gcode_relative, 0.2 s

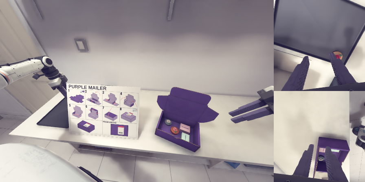R 590 -257 190, 0 44 -90, -100 1 1, 30. L 388 676 114, 9 -10 -99, 66 75 -2, 54. Base. Head 26 38. Camera 148 38 556, 71 35 -62, 44 -90 0

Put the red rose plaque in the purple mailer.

T2 G91 G1 X20.6 Y10.8 Z-27.4 A-0.3 B-0.4 C-0.6 S53.7
